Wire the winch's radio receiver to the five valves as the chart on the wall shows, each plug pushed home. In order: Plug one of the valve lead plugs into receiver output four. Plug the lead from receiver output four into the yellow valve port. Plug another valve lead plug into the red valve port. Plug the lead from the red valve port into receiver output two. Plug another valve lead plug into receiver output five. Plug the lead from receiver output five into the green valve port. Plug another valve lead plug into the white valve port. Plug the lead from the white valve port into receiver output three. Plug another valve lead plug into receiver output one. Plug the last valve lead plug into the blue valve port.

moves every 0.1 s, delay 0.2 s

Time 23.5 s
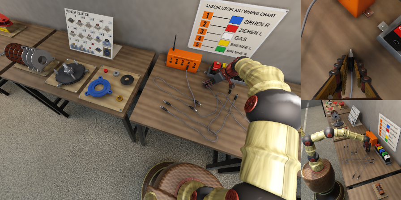C559 R597678388480593530586502551014e571568280

R501500499
Re499509499
hold
hold
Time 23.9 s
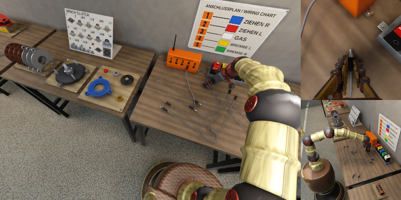C559 R597678388481593530586502551013e571568280

hold
R501496499
R501490499501501500500
R500482498501504500500
R500476498502507501500
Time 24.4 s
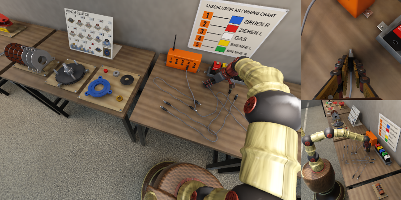C559 R597677388481593530586501551013e570569279

R501475498503511502500
R503475499504514502500
R506476500504516501500
R509477500503517501500
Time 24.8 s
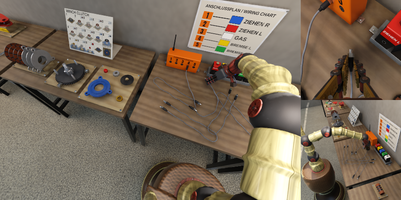C559 R597668388484592536592501539013e568564275

R513481500502517501500
R517484500501517500500
R520489500500517500500
R522492500499516500500
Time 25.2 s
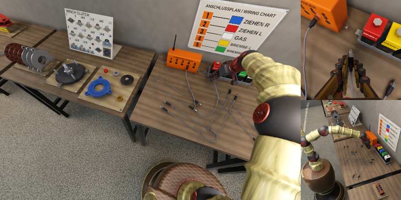C559 R602660389493590543599501515013e566559270

R524497500498516500500
R524501500497517500500
R522504501496516500500
R519508501496515500500
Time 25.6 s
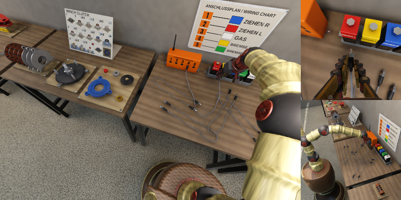C559 R611658389503591541599501490013e567558270

R514512503497511500500
R509515503498506500500
R504512502499503500500
R502507500
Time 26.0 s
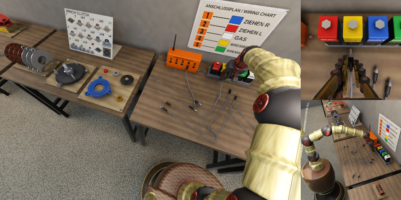C559 R618663390510594534596501471013e569560276

R500502499
hold
hold
hold
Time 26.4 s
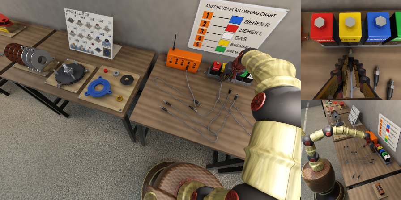C559 R619666391511594533595500469013e570562278

R502498502499500501500
R503497505498501501500
R503498506
R502498506
R502497505
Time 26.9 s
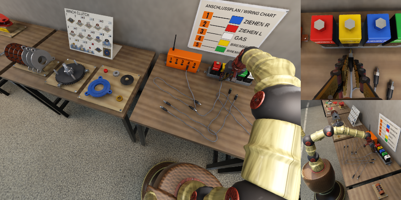C559 R620666393510594532595501469013e571563280

R502497505
R502499505
R503498506
R503497508502500499500
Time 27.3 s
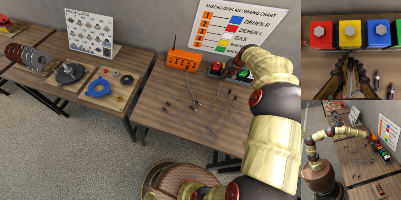C559 R621666395510594531595500469013e572565283

R503496508503500499500
R504495509504500499500
R504495511504499499500
R504495510
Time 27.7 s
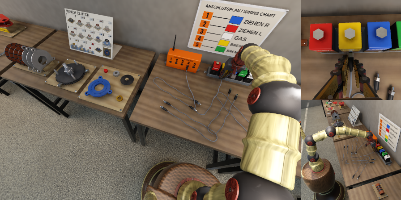C559 R621666397510595531595500468012e573566285

R503495507504500499500
hold
hold
R501497503502500499500
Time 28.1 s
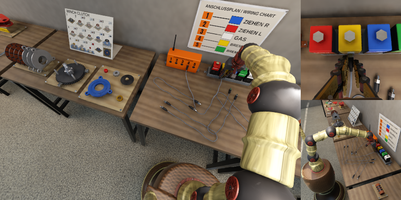C559 R622666399510594532595501469012e574566286

R500499499501500500512
hold
hold
R500499499
